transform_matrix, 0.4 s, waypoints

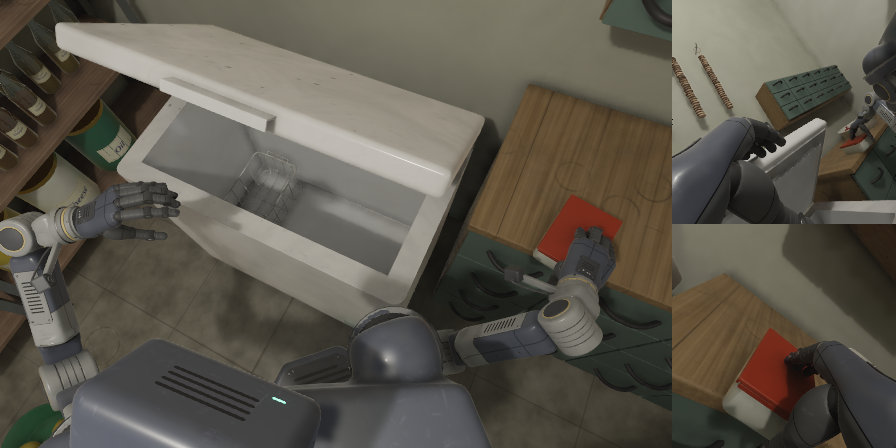R 166 -616 951, 22 -29 -93, 56 -74 36, 96, tips 15 -12 123, 21 106 124, 4 107 125, -13 107 122, -28 104 102. L 422 89 1123, -14 -80 -59, 5 59 -81, 86, tips 15 4 125, 21 -97 125, 4 -98 125, -12 -98 122, -28 -98 106. Camera 37 -165 1774, 40 -4 -92, -30 -95 -9
right matrix: 0.797 0.564 0.215 0.166 0.604 -0.743 -0.288 -0.616 -0.003 0.360 -0.933 0.951; gripper: 0.096; thumb: 0.015 -0.012 0.123; index: 0.021 0.106 0.124; middle: 0.004 0.107 0.125; ring: -0.013 0.107 0.122; little: -0.028 0.104 0.102
left matrix: -0.989 0.047 -0.140 0.422 0.140 0.587 -0.798 0.089 0.045 -0.808 -0.587 1.123; gripper: 0.086; thumb: 0.015 0.004 0.125; index: 0.021 -0.097 0.125; middle: 0.004 -0.098 0.125; ring: -0.012 -0.098 0.122; little: -0.028 -0.098 0.106

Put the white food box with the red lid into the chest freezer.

right matrix: 0.797 0.567 0.206 0.163 0.603 -0.750 -0.272 -0.614 0.001 0.341 -0.940 0.947; gripper: 0.089; middle: 0.004 0.100 0.126
left matrix: -0.989 0.047 -0.140 0.422 0.140 0.587 -0.797 0.089 0.045 -0.808 -0.588 1.123; middle: 0.004 -0.097 0.125; ring: -0.012 -0.097 0.122
